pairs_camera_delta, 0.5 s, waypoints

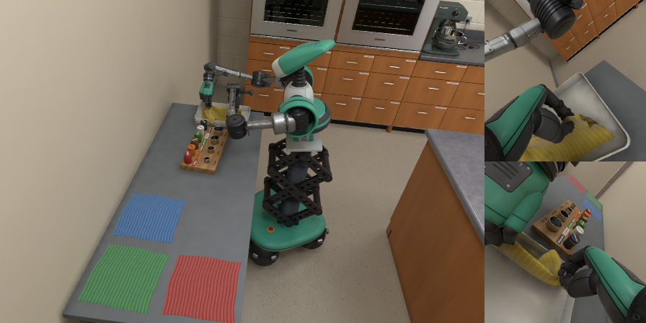R -198 -340 2156, -6 78 62, -10 61 -78, 0, tips 16 47 121, 24 57 124, 5 54 125, -10 43 56, -22 42 51. L -37 -310 2158, -7 78 62, -9 61 -78, 0, tips 16 -32 124, 24 -46 124, 7 -46 124, -10 -43 56, -22 -42 51. Base. Camera 1190, 7 -78 -62

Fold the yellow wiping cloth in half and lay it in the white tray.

R: position x=+1 y=-1 z=+37 rotation rx=+0.1 ry=+0.0 rz=-0.1 thumb thumb_x=+2 thumb_y=+16 thumb_z=-8 index index_x=-2 index_y=-8 index_z=-3 middle middle_x=+0 middle_y=-11 middle_z=-6 ring ring_x=+0 ring_y=+0 ring_z=+0 little little_x=+1 little_y=-1 little_z=+0 | L: position x=+1 y=-1 z=+34 rotation rx=+0.1 ry=-0.1 rz=+0.1 grip=+1 thumb thumb_x=+1 thumb_y=-9 thumb_z=-2 index index_x=-2 index_y=+5 index_z=-2 middle middle_x=-1 middle_y=+4 middle_z=-2 ring ring_x=+0 ring_y=+0 ring_z=+0 little little_x=+1 little_y=+1 little_z=+1 | base forward=+0 left=+0 turn_left=+0.0
